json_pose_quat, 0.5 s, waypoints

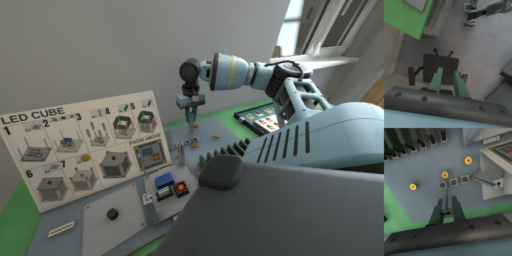R 457 -465 950, 0 0 -100, 53 85 0, 19. L 346 381 1084, 0 0 -100, -97 25 0, 26. Base. Head -55 38. Camera 178 -71 1277, 45 -65 -62, -82 -57 0
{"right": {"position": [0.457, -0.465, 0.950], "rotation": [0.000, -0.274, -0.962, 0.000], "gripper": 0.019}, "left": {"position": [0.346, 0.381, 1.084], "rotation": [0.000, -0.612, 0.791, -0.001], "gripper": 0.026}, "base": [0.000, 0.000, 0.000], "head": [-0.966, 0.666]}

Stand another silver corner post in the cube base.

{"right": {"position": [0.460, -0.299, 1.040], "rotation": [-0.006, -0.265, -0.964, -0.006], "gripper": 0.000}, "left": {"position": [0.346, 0.381, 1.083]}}
